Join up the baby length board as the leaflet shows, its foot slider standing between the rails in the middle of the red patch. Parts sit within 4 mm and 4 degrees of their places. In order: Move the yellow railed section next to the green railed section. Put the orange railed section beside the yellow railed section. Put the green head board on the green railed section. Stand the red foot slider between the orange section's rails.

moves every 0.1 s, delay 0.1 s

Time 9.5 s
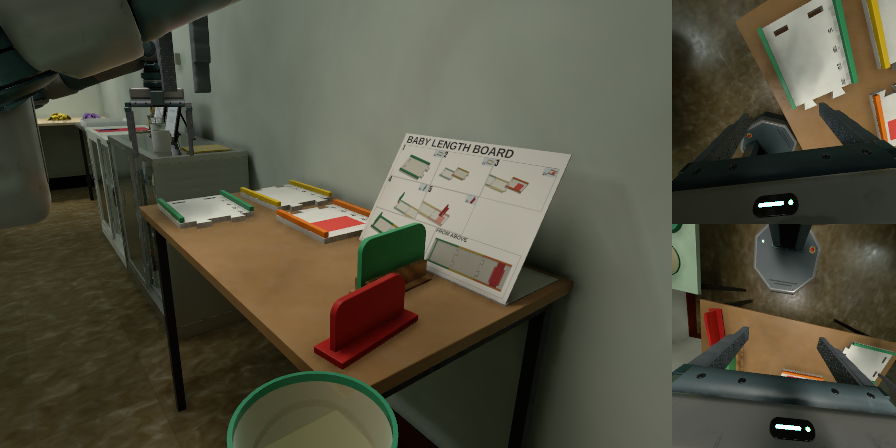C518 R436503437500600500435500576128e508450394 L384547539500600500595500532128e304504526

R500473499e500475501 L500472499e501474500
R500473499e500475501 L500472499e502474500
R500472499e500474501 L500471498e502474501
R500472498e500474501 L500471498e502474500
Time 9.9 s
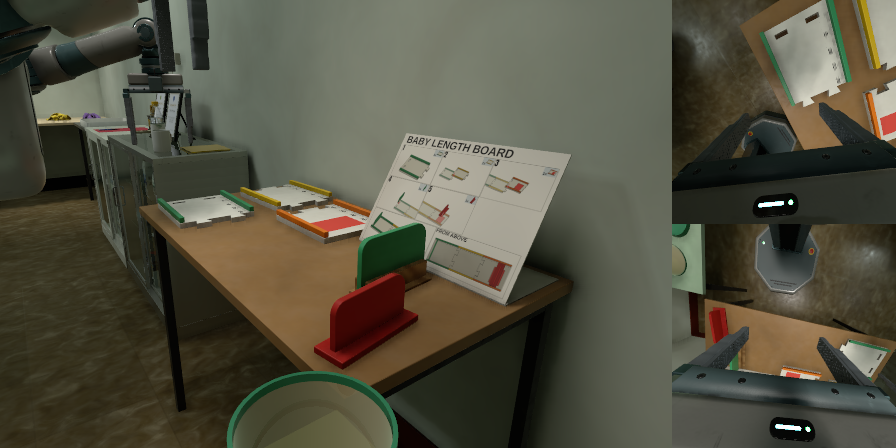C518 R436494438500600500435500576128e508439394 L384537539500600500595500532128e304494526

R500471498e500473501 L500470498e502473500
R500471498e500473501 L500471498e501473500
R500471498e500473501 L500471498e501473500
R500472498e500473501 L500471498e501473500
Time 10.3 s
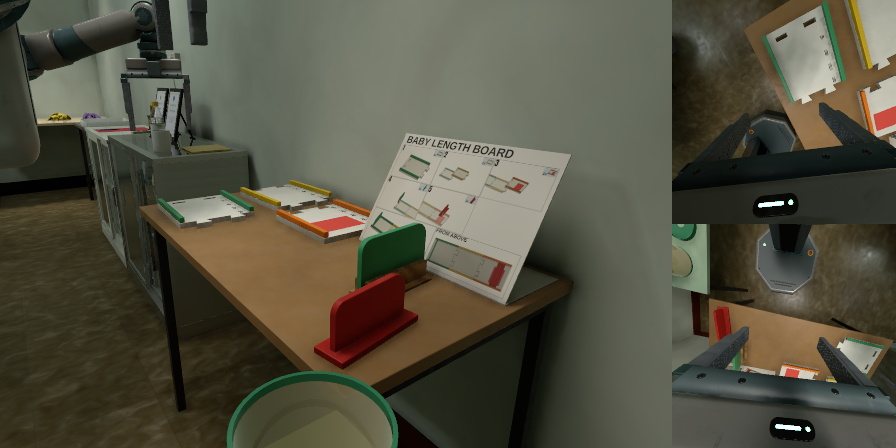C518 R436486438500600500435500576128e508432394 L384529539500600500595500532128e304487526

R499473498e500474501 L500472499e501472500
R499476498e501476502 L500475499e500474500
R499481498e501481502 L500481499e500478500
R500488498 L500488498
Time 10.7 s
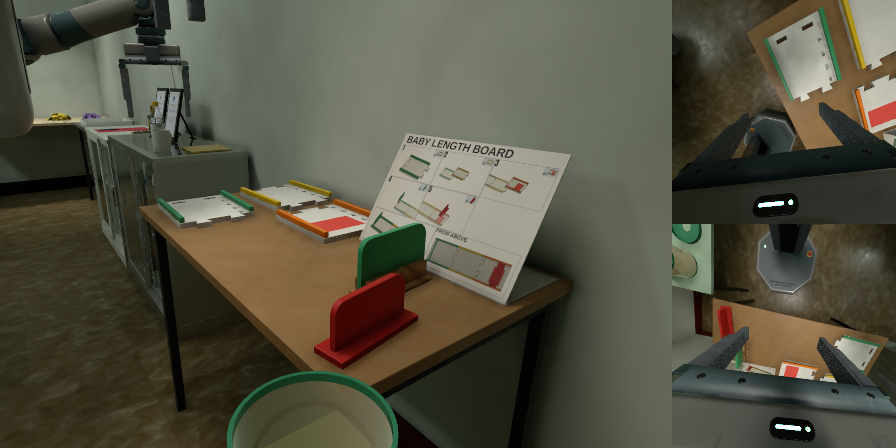C518 R436478438500600500435500576128e508424394 L384521539500600500595500532128e304478526

hold
hold
hold
hold
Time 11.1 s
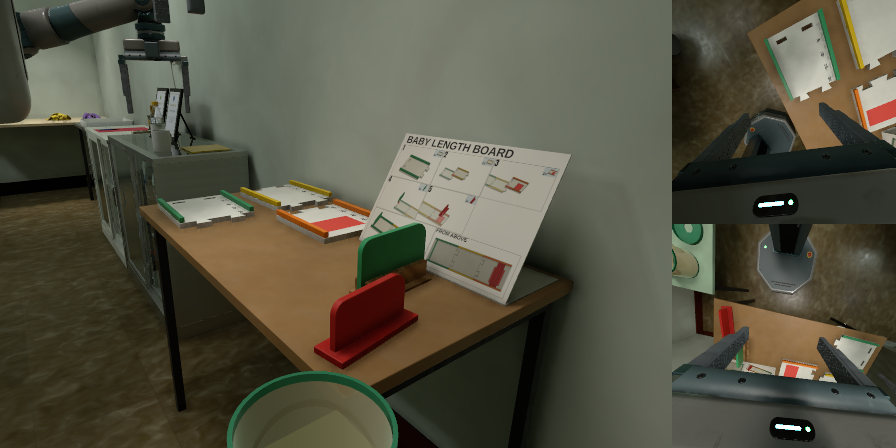C518 R436476438500600500435500576128e508421394 L384520539500600500595500532128e304474526

hold
L505505505501499499460
L513513514501498499460
L523525525501496498460
L531535534501494497460
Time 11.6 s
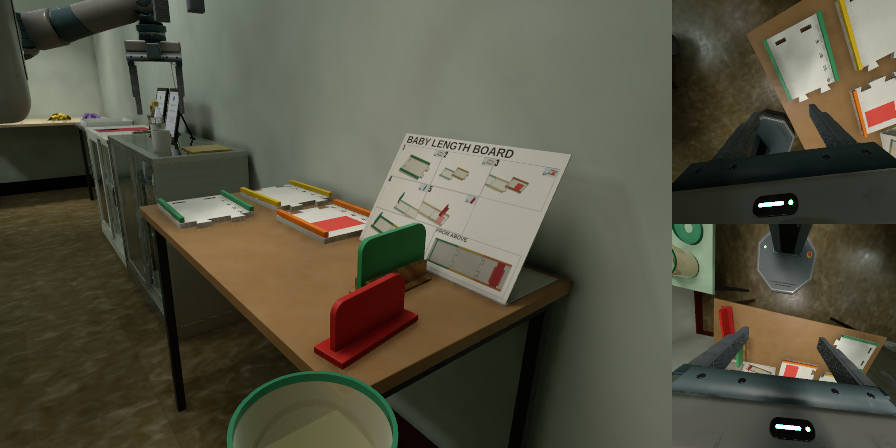C518 R436476437500600500435500576128e508421394 L386521540501600500595499533088e305475526

L538542541502492496460
L542547545503491495483
L545549548504491495500
L546550549504491494500
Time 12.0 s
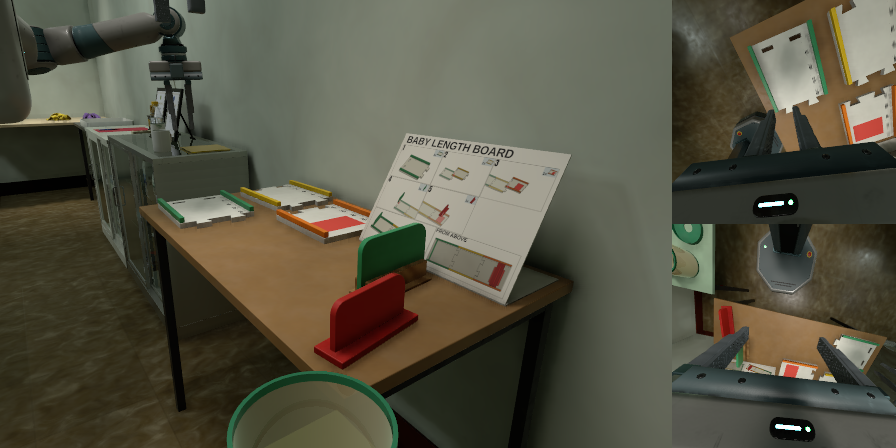C518 R436476438500600500435500576128e508421394 L397533552504600501592496540032e314483529

L546551550505491494500
L546551550505491493500
L546551550506491493500
L546551551506491494500
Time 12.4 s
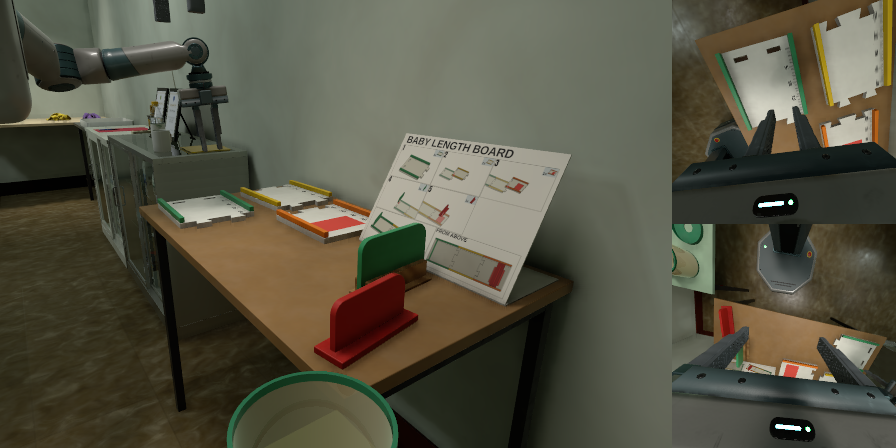C518 R436476438500600500435500576128e508420394 L411550568510599504587490548032e328493530

L546550551506491494500
L545549550505491495500
L540545545505492496500
L534538539504493497500
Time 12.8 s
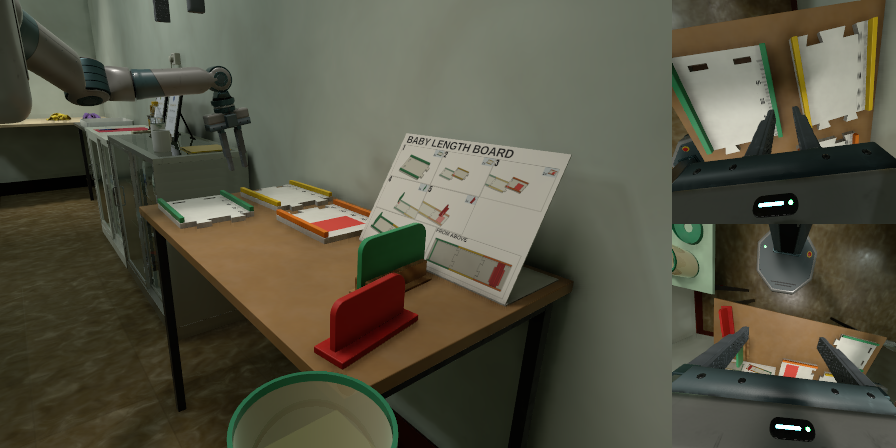C518 R436476438500600500435500576128e508420394 L427568586516598510580482557032e351502528

L526528529504494498500
R499499498 L518518520
L510510511503497499500
hold
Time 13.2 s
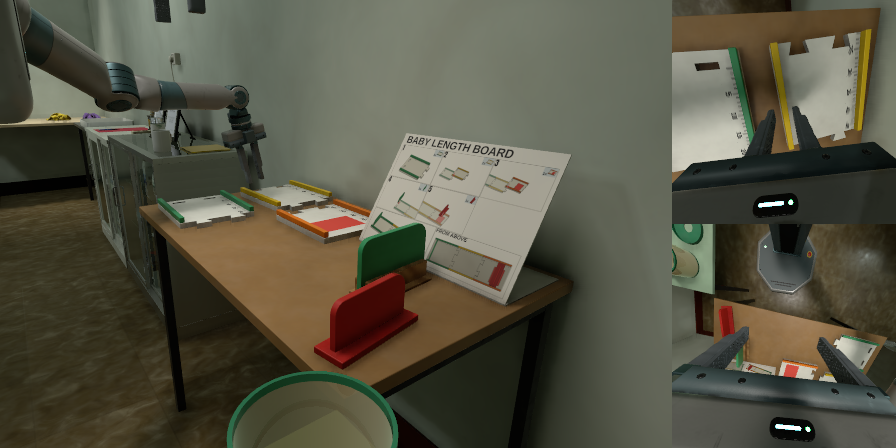C518 R437476438500600500435500576128e508420394 L435577595517598512577479561032e363503527

hold
hold
hold
L501508499
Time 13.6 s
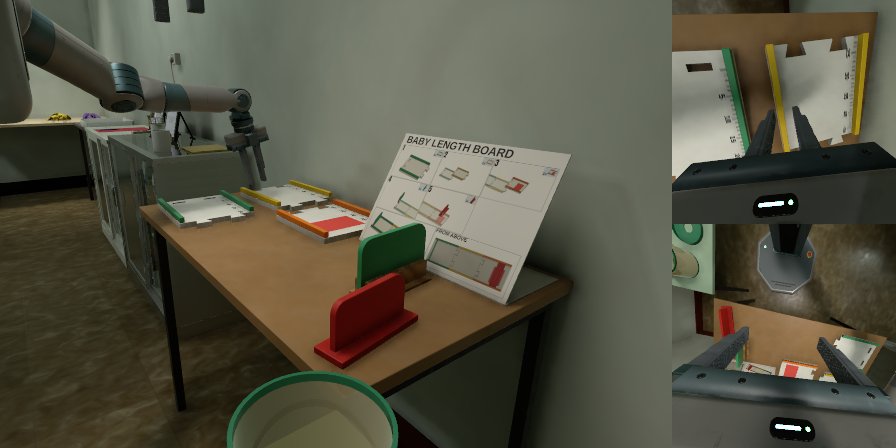C518 R436476438500600500435500576128e508420394 L437579597517597514576478561032e365503527

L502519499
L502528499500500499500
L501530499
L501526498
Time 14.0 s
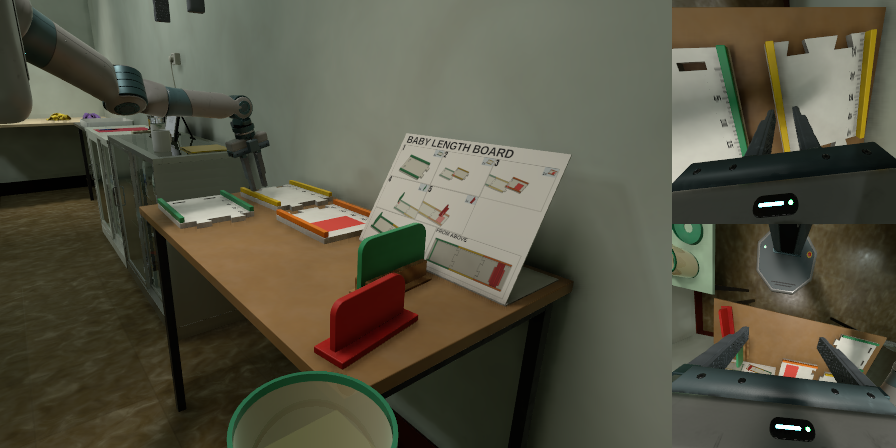C518 R436476438500600500435500576128e508420394 L437585597518597514576477561032e367505525

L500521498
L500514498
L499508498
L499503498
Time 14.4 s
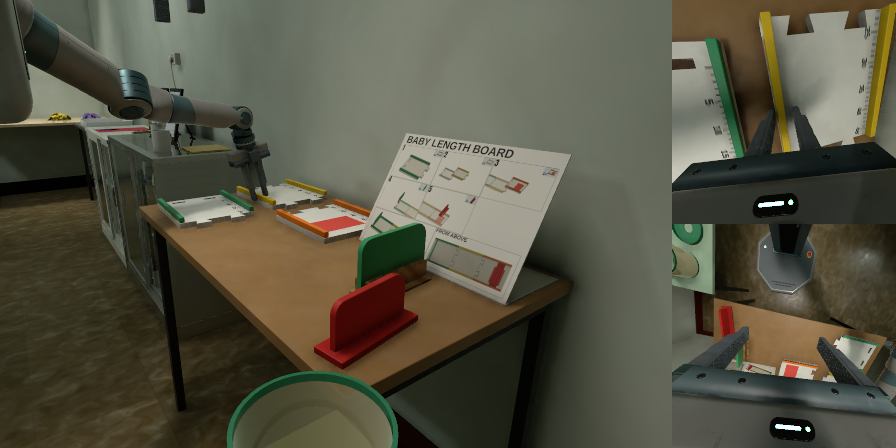C518 R436476438500600500435500576128e508420394 L437592597518597514576477561032e371507523

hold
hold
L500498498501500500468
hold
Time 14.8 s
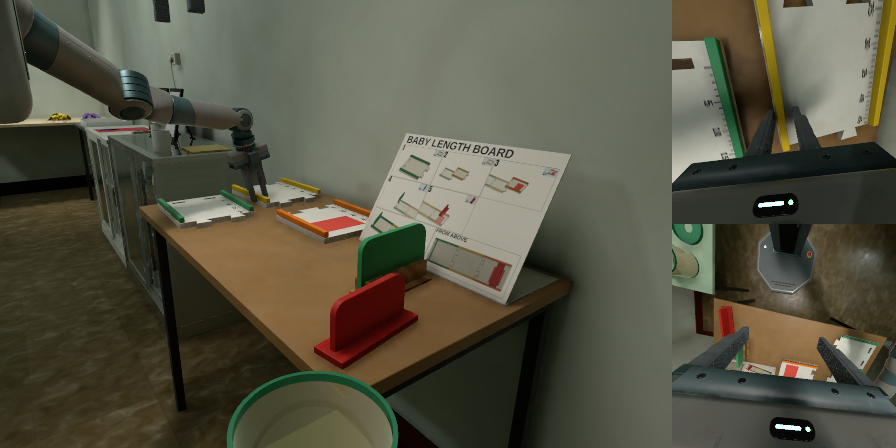C518 R436476438500600500435500576128e508420394 L437593597518597514576477561030e372508523

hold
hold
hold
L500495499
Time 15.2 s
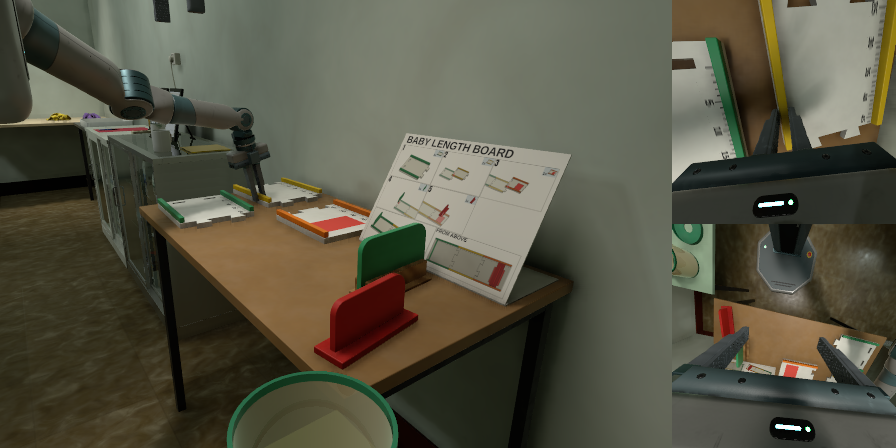C518 R436476438500600500435500576128e508420394 L437593597517598514576478561017e372507523

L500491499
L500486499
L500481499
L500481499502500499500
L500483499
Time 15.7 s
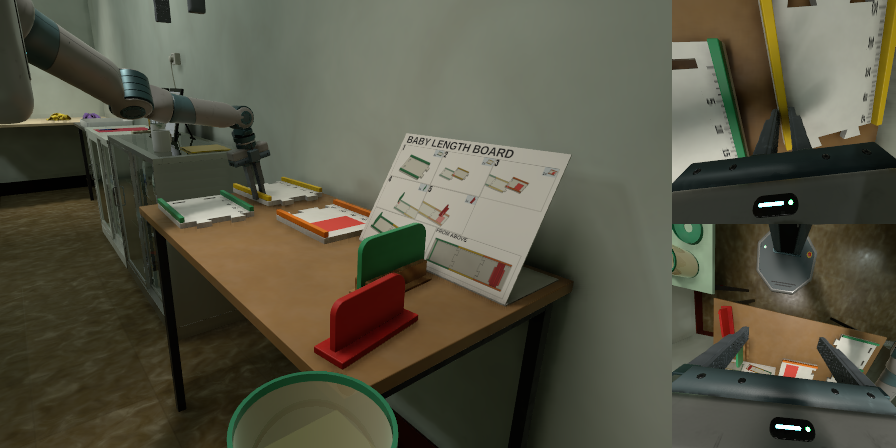C518 R436476438500600500435500576128e508420394 L437590597517598513576478561017e370506524

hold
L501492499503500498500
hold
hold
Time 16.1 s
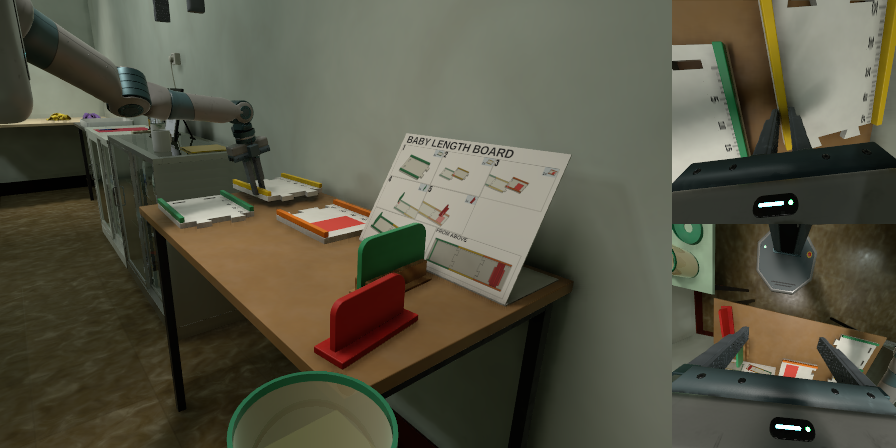C518 R436476438500600500435500576128e508420394 L437588597517598513576478562017e370506524

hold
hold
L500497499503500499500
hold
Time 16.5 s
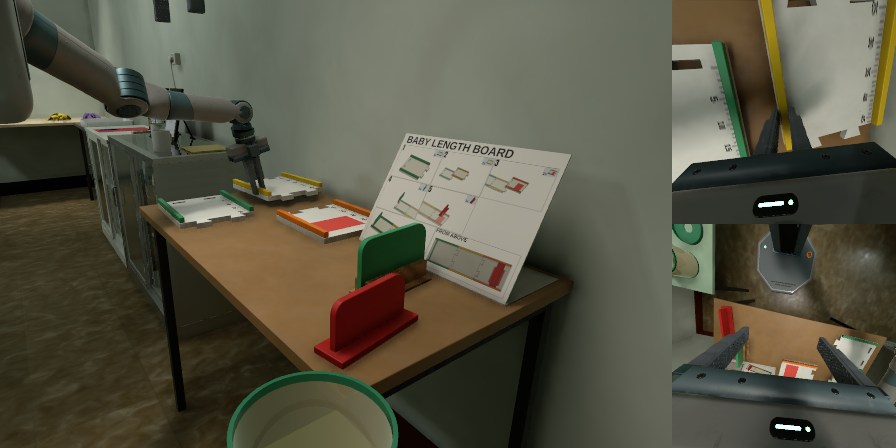C518 R436476438500600500435500576128e508420394 L437587597518597514576478561017e369506524

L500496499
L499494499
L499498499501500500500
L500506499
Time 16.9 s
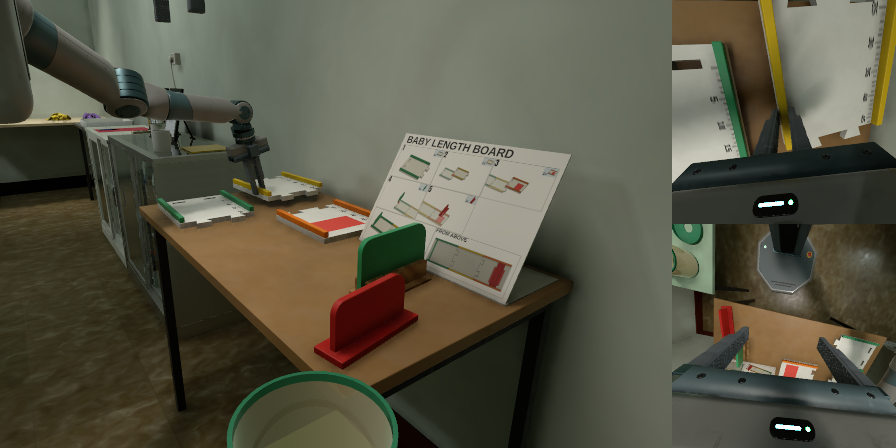C518 R436476438500600500435500576128e508420394 L437587597518597514576477561017e368507524

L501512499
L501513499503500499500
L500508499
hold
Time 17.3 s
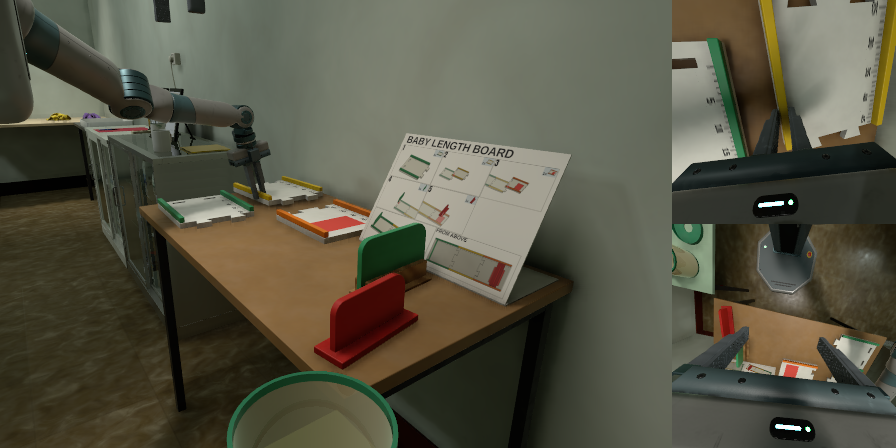C518 R437476438500600500435500576128e508420394 L437592597517598514576478561017e371507524

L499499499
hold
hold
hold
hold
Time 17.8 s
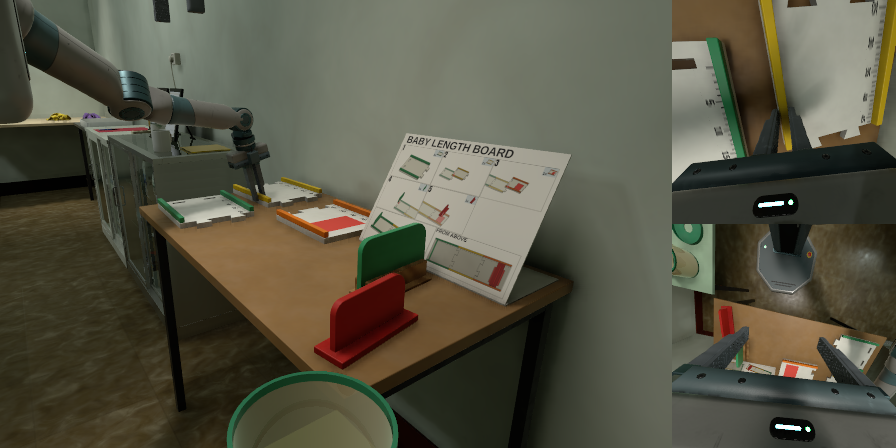C518 R436476438500600500435500576128e508420394 L437593597517597514576478561017e371508523

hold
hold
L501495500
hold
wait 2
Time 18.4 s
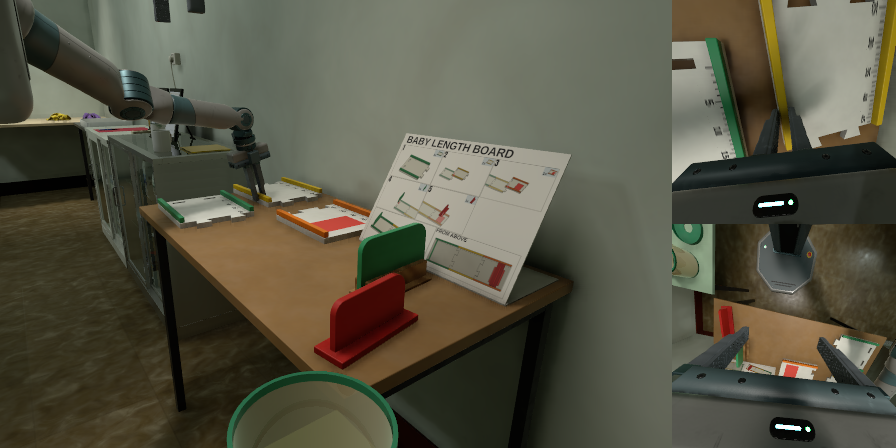C518 R436476438500600500435500576128e508420394 L437593597517597514576478561017e372508523

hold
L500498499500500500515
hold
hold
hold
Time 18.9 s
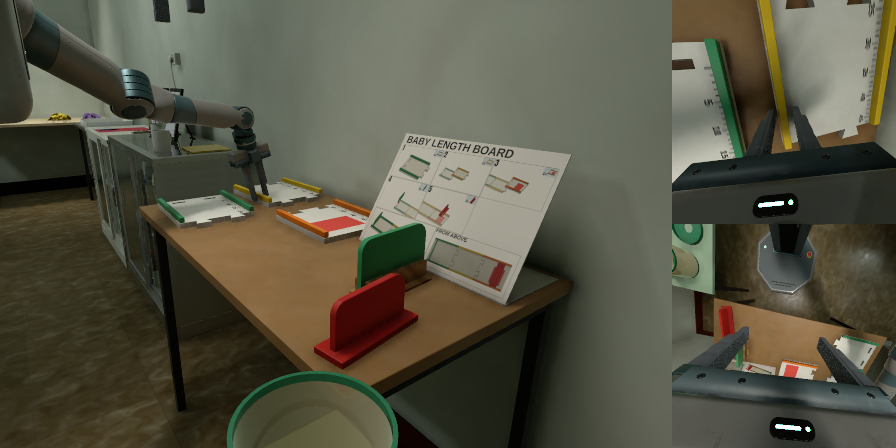C518 R436476438500600500435500576128e508420394 L438592597517598514576478561032e373507523

L499494498
L499485498
L499473498
L499463498
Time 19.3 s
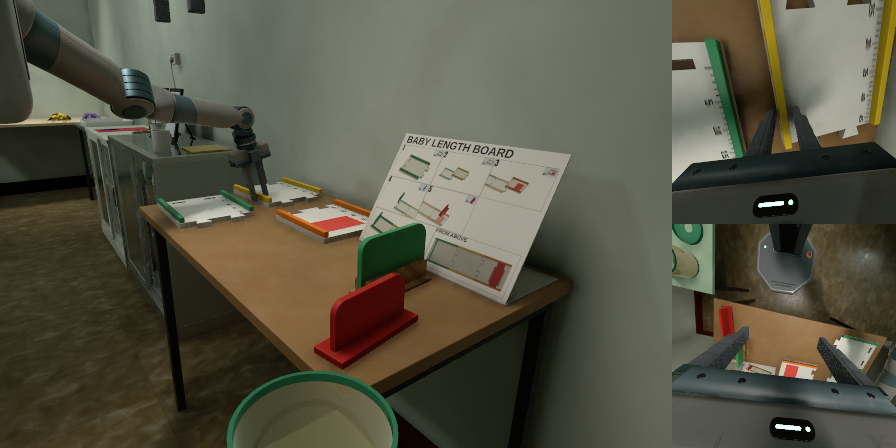C518 R436476438500600500435500576128e508420394 L438591597517598514576478561032e372507523

L499461498e490485509
L499466498
L499476498
L500486498
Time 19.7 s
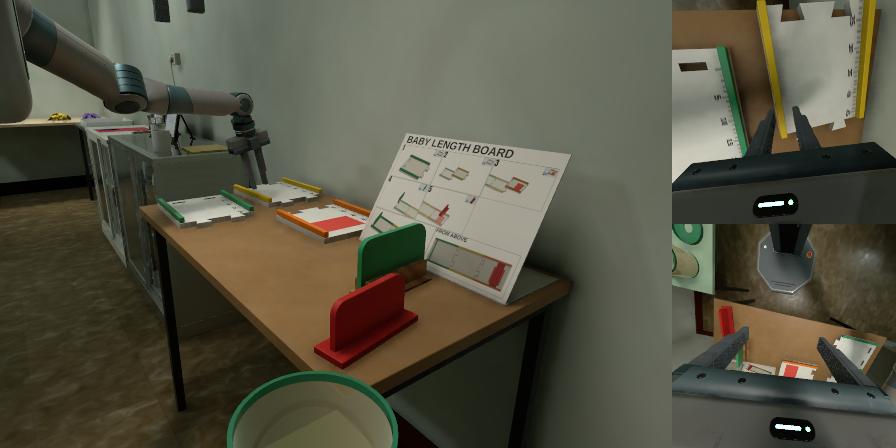C518 R436476438500600500435500576128e508420394 L437580597517597515576478561032e367503526

hold
L500496498
hold
hold
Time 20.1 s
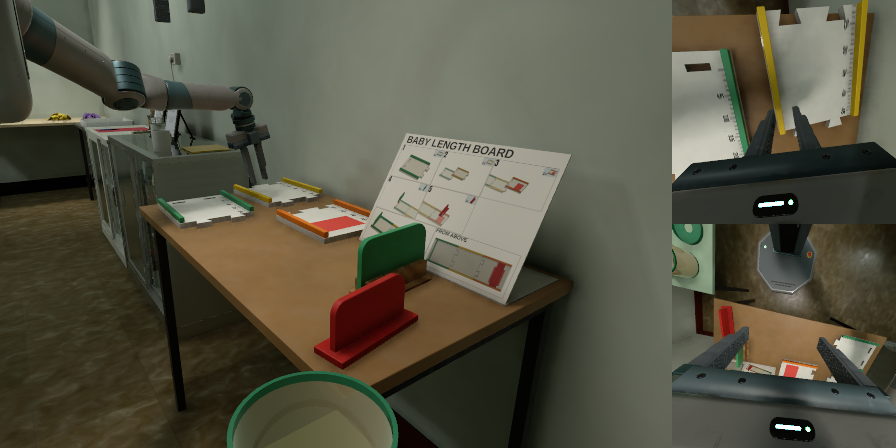C518 R436476438500600500435500576128e508420394 L438577597517598514576478561032e366502527

L499498498
B500502495
B500509481
B499517463
B499523450
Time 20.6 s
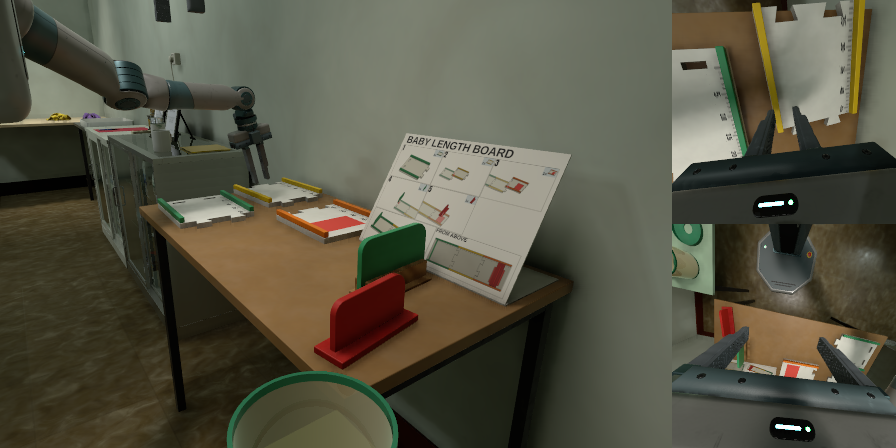C518 R437476437500600500437500577128e507420393 L441577597517597514577478560032e368502528

B500525446
B500523450
B500516464
B500507483
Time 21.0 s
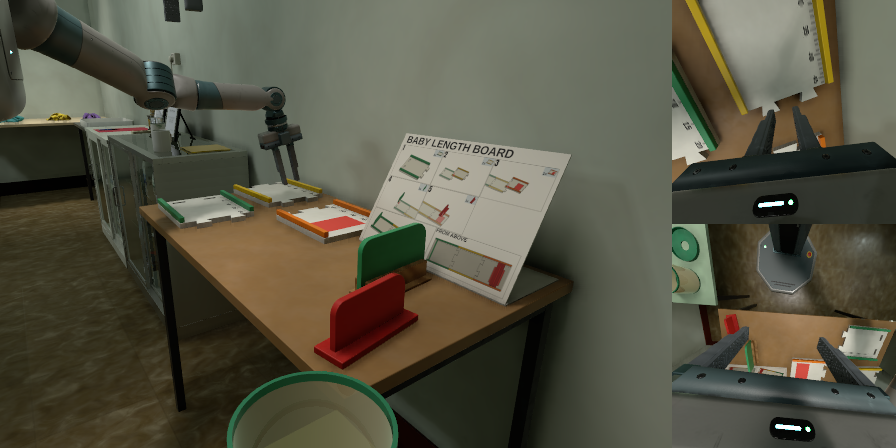C518 R439476435500600500449500586128e503420380 L467577592519598511585478548032e385502534

hold
hold
hold
hold
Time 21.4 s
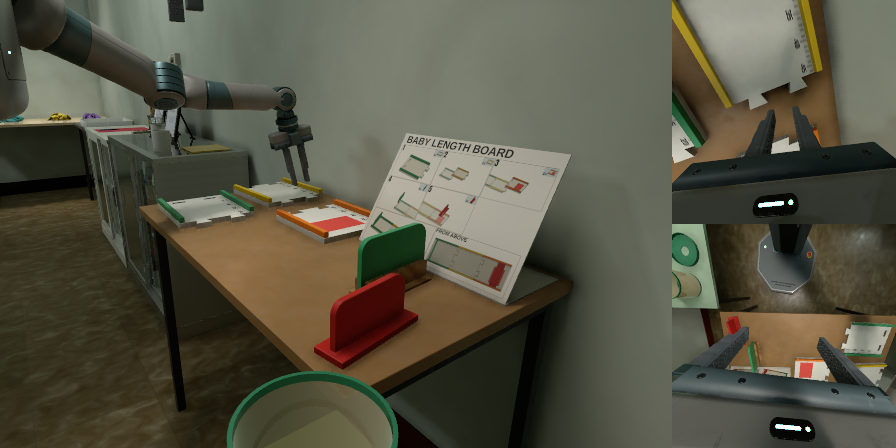C518 R440476434500600500451500587128e502420377 L473577590519598511586478545032e389502535

hold
hold
hold
hold
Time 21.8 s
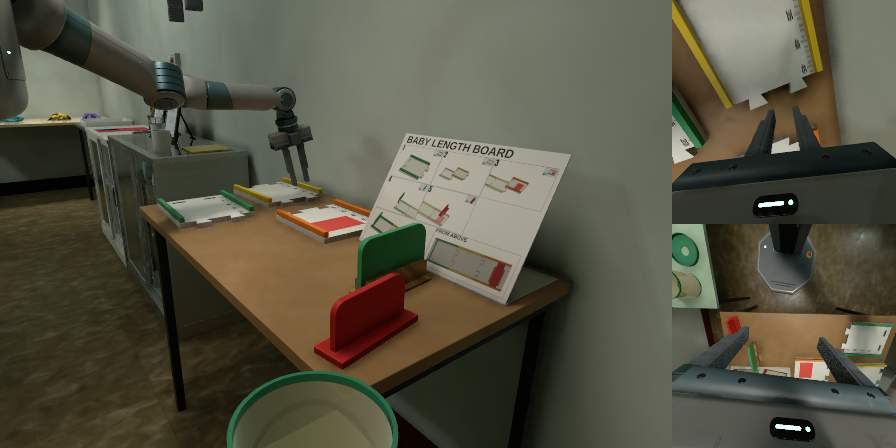C518 R440476434500600500451500587128e502420378 L472578590520598510586478545032e389502535

L490498501500499500500
L479499506500497500500
L465500512500495500500
L454501516500494500500
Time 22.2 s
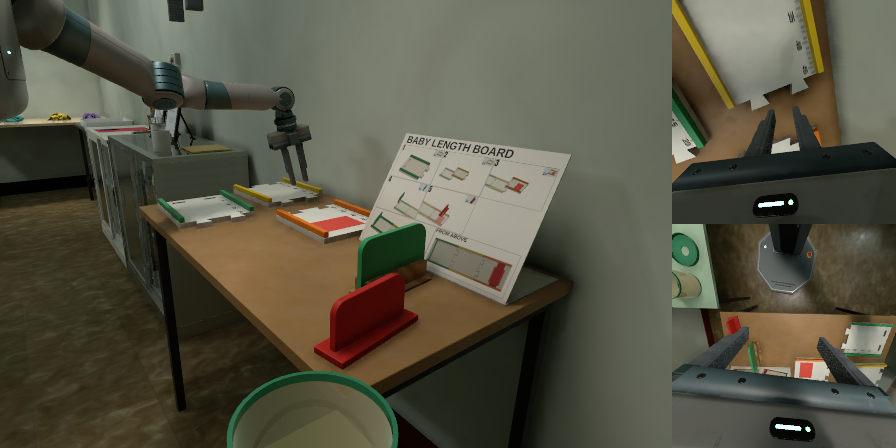C518 R440476434500600500451500587128e502420378 L470577591519598511586478546032e387502536

L445500519500493500500
L439500521500492500500
L436500522500491499500
L436500522500491499500
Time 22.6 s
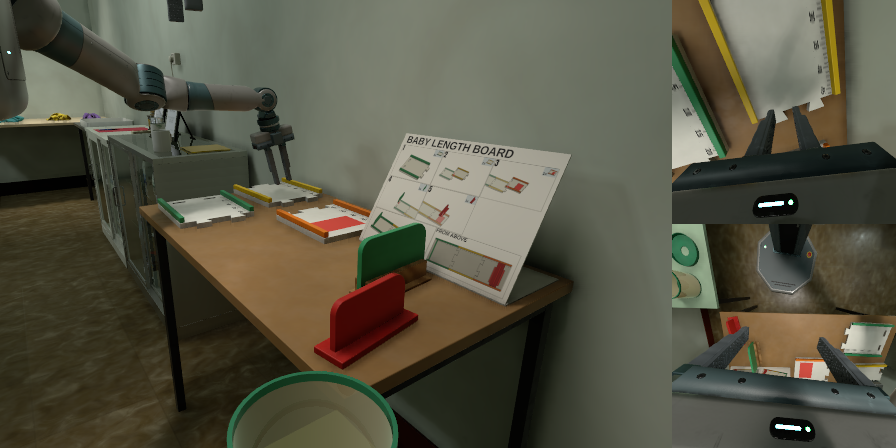C518 R440476434500600500451500587128e502420378 L455578597518598512582478552032e373503540

L441500520500492499500
L449500517500493500500
L461499513
L473499509500497500500
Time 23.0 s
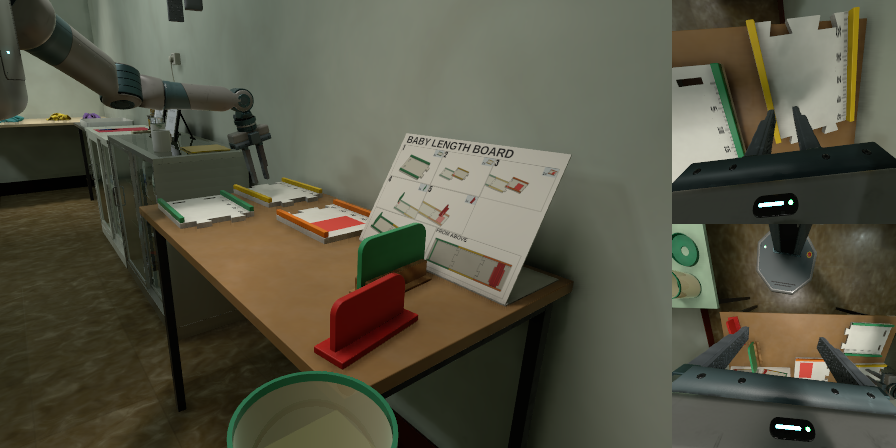C518 R440476434500600500451500587128e502420377 L436579604518597514577477560032e357502542

L484498505500498500500
hold
hold
hold
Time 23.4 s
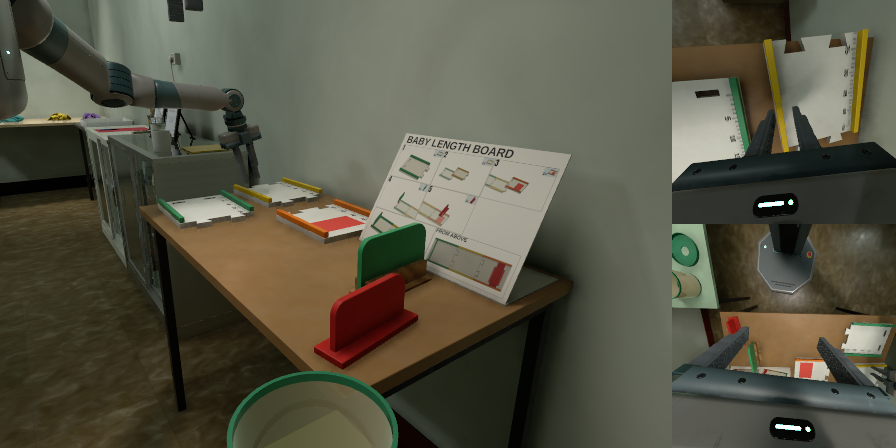C518 R440476434500600500451500587128e502420377 L429579607518597514575477562032e352502543

hold
hold
hold
L499499498
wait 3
L499509500
L499519502
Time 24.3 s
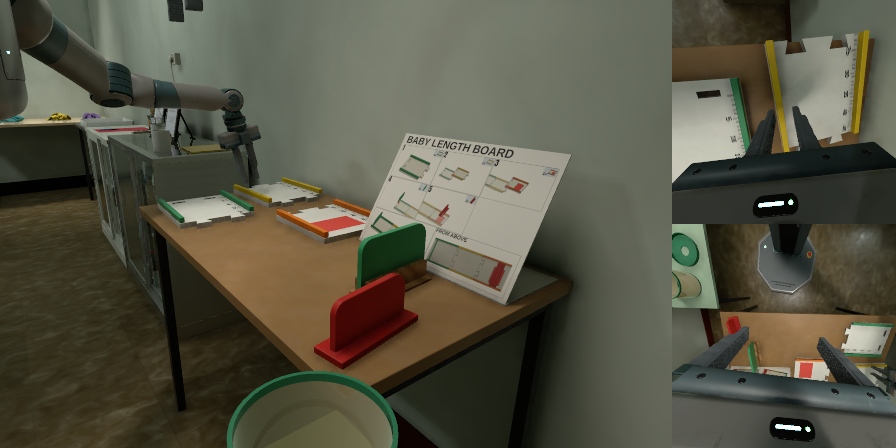C518 R440476434500600500451500587128e502420377 L429579607518597514575477562032e352502543

L499528502500501501500
L499530501
L499527500
L499521499501500500500
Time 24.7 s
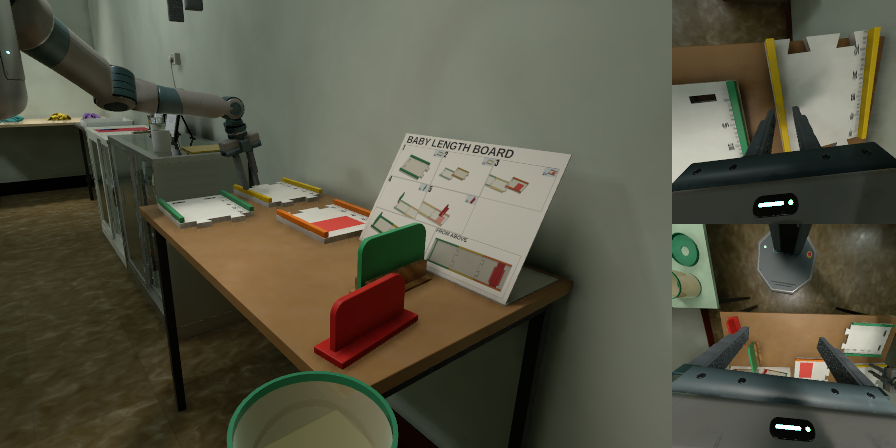C518 R440476434500600500451500587128e502420377 L429588608517598514576478561032e356506541

L499514499
L499508499
hold
hold
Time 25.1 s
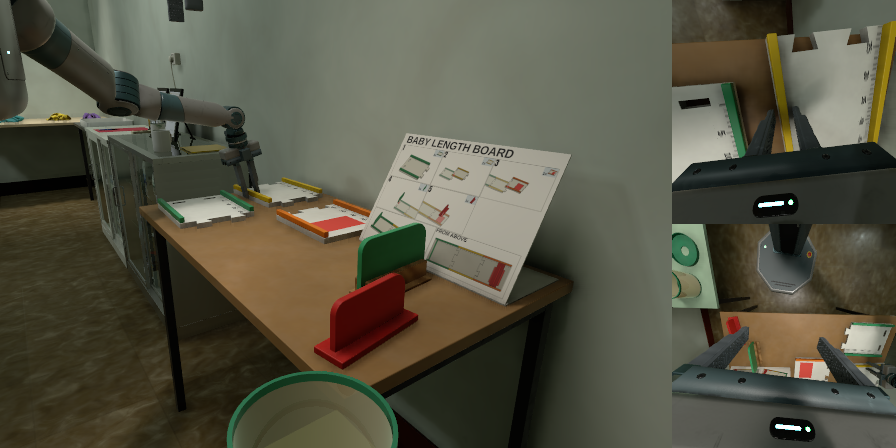C518 R440476434500600500451500587128e502420377 L428593608517597514576478561032e357507540

L500499498
L499499498500500500468
hold
hold
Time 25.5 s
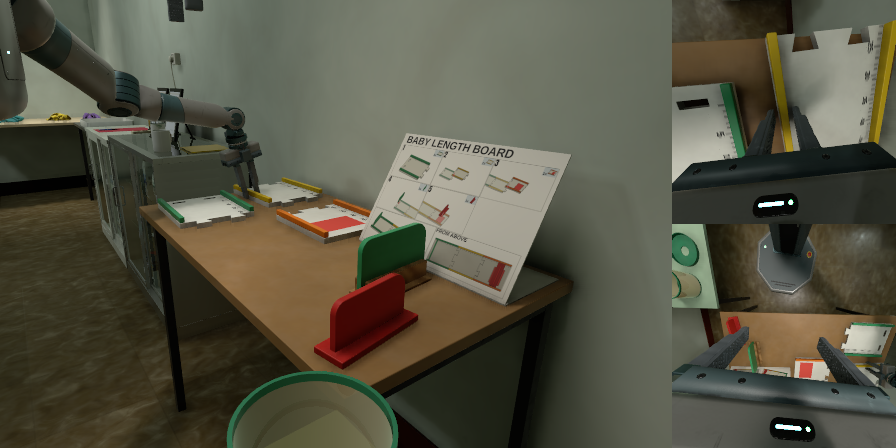C518 R440476434500600500451500587128e502420377 L429593608517597514576478561030e357507540

hold
L500499498
L500496498
L500492498
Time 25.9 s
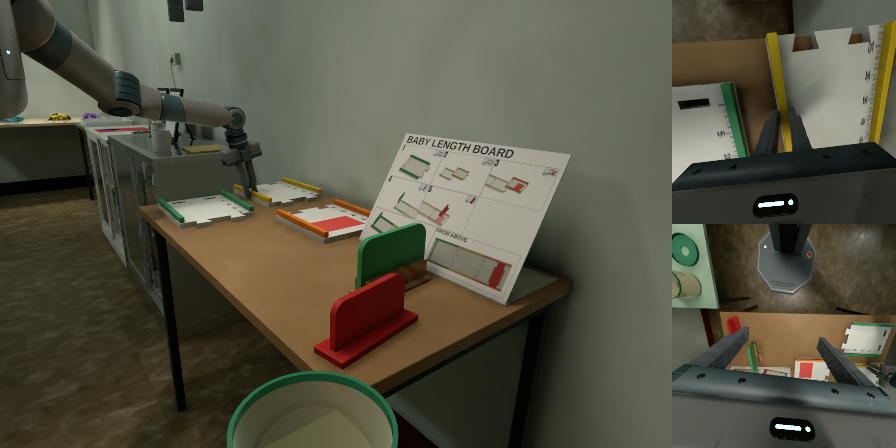C518 R440476434500600500451500587128e502420377 L429593608517598514576478562017e358507540

L500486498
L500482499
L500481500
L500485500
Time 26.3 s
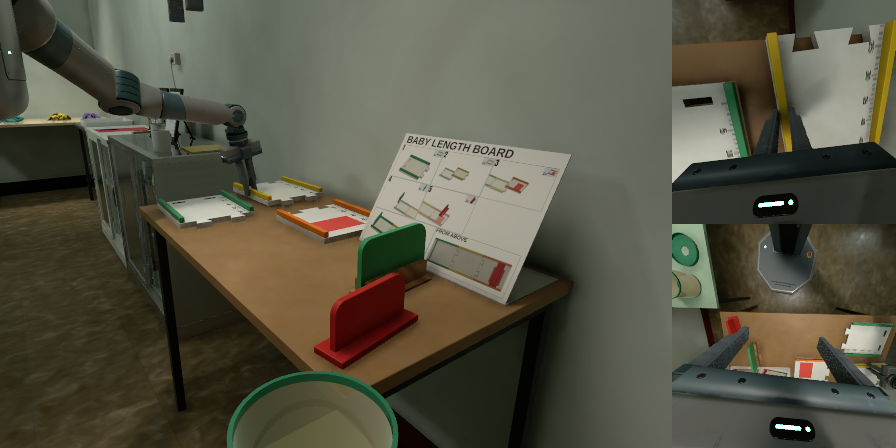C518 R440476434500600500451500587128e502420377 L428590608515598513576480562017e357506541

L500488499
hold
L500494499502500497500
hold
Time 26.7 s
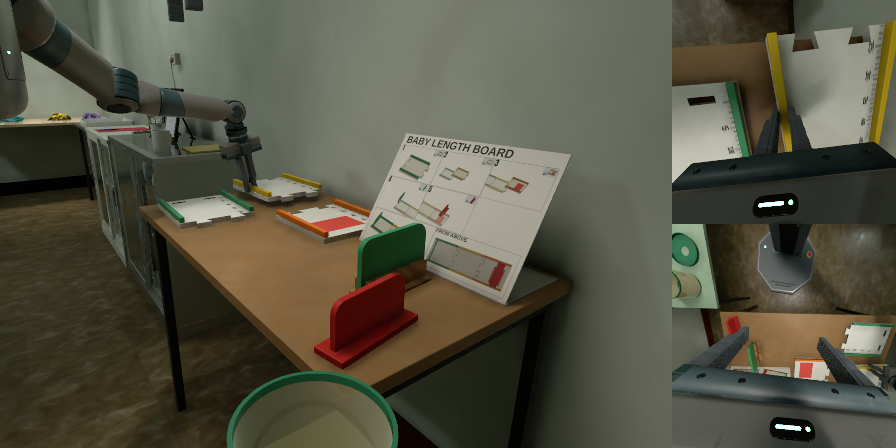C518 R440476434500600500451500587128e502420377 L428588608516598513576479562017e356505541

L500496499
hold
hold
L500496499502500498500
L500494494
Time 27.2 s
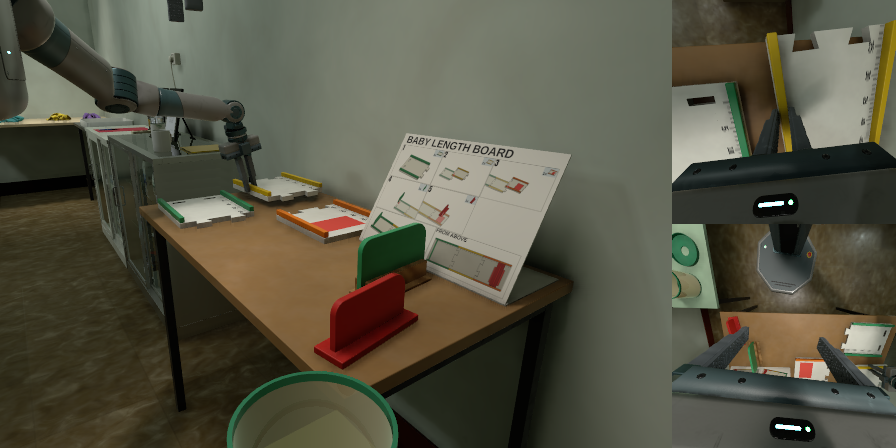C518 R440476434500600500451500587128e502420377 L428588608517598514576478562017e355505541

L500491484502501498500
L500486471e478495503
L500481458501502498500e470492504
L499478446500503498500
